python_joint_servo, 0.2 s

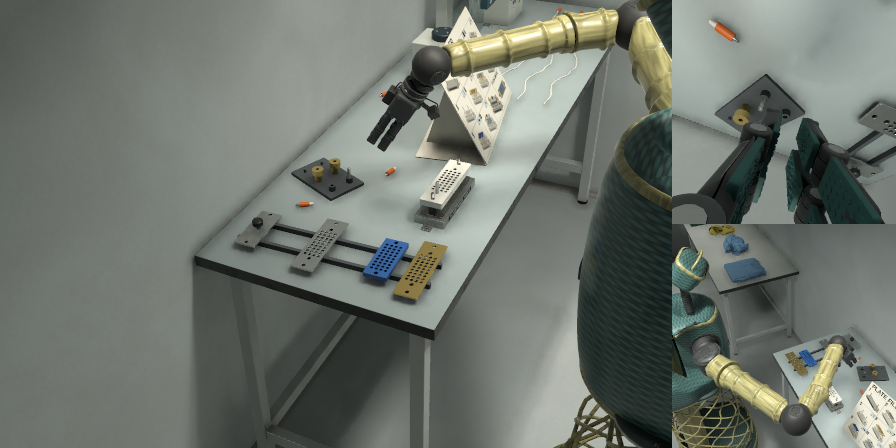R joints 103 70 75 114 -106 -61 40, 769 -371 172, 51 9 -85, -17 98 0, 17. Torso joints 612. Base. Camera 13 1145 1140, 41 -70 -58, -88 -47 -5
arm.servo_j([1.803, 1.216, 1.316, 1.996, -1.855, -1.062, 0.693])
arm.gripper.move(0.017)
torso.move(0.612)
base.move(0.000, 0.000, 0.000)

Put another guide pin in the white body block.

arm.servo_j([1.770, 1.139, 1.315, 1.884, -1.902, -1.054, 0.781])
torso.move(0.608)
